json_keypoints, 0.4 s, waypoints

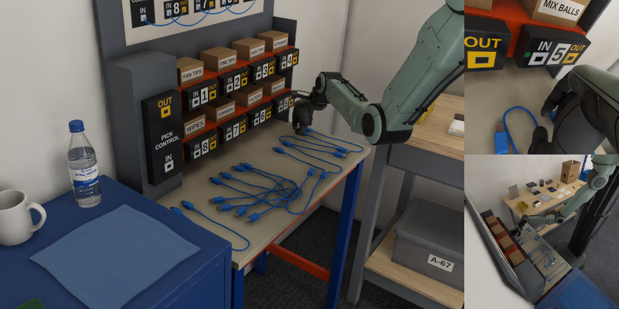R 673 -320 33, 10 15 -98, 77 -64 -2, 8, tips 22 37 129, 24 76 131, 8 53 89, -13 48 79. Base. Camera -176 830 714, 63 -61 -48, -69 -72 2
{"arm": {"points": [661.3, -337.8, 150.7, 662.6, -311.4, 32.8, 684.2, -329.3, 32.4], "thumb": [21.7, 37.2, 128.9], "index": [23.6, 76.1, 130.8], "middle": [8.2, 52.6, 89.5], "ring": [-13.0, 48.2, 79.2]}, "base": [0.0, 0.0, 0.000]}

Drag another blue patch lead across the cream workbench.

{"arm": {"points": [693.4, -340.7, 112.6, 695.5, -315.4, -5.5, 716.7, -333.2, -5.7], "thumb": [21.8, 37.6, 129.1], "index": [23.5, 76.4, 130.2], "middle": [8.2, 52.6, 89.6], "ring": [-13.1, 48.2, 79.3]}, "base": [0.0, 0.0, -0.001]}
